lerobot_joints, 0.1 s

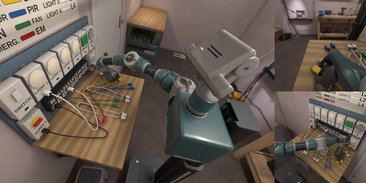R joints 86 38 -131 34 -77 107 21, 489 -522 20, -16 -54 -83, -95 30 -1, 18, tips 15 24 124, 15 70 126, 7 44 74, -10 40 66, -21 39 60. Torso joints 700. Base. Camera 253 312 738, 3 -71 -71, -97 -19 15
{"j1.pos": 85.7, "j2.pos": 38.0, "j3.pos": -130.6, "j4.pos": 34.4, "j5.pos": -77.1, "j6.pos": 106.6, "j7.pos": 21.0, "grip.pos": 19, "thumb_x.pos": 14.8, "thumb_y.pos": 23.8, "thumb_z.pos": 124.5, "index_x.pos": 15.3, "index_y.pos": 69.9, "index_z.pos": 125.7, "middle_x.pos": 6.6, "middle_y.pos": 44.0, "middle_z.pos": 74.1, "ring_x.pos": -9.8, "ring_y.pos": 39.8, "ring_z.pos": 66.2, "little_x.pos": -21.3, "little_y.pos": 39.0, "little_z.pos": 59.6, "t1.pos": 699.5, "forward.pos": 0.0, "left.pos": 0.0, "turn_left.pos": 0.0}

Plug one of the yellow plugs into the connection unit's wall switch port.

{"j1.pos": 85.9, "j2.pos": 38.1, "j3.pos": -130.6, "j4.pos": 34.9, "j5.pos": -77.1, "j6.pos": 106.6, "j7.pos": 21.2, "grip.pos": 19, "thumb_x.pos": 14.5, "thumb_y.pos": 24.1, "thumb_z.pos": 124.0, "index_x.pos": 15.2, "index_y.pos": 69.8, "index_z.pos": 125.7, "middle_x.pos": 6.6, "middle_y.pos": 44.1, "middle_z.pos": 74.3, "ring_x.pos": -9.8, "ring_y.pos": 39.9, "ring_z.pos": 66.4, "little_x.pos": -21.0, "little_y.pos": 39.0, "little_z.pos": 59.6, "t1.pos": 699.5, "forward.pos": 0.1, "left.pos": 0.1, "turn_left.pos": 0.0}
